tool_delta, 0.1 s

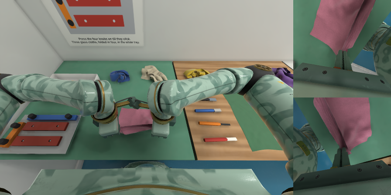R 44 390 125, -1 100 -1, 14 1 99, 2. L -118 389 126, 0 100 -1, 24 0 -97, 2. Base. Head 0 55. Camera 1292, 0 82 57, 100 0 0

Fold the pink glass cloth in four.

R502498500502500500503 L499501500499501500503 B500500500 E499500
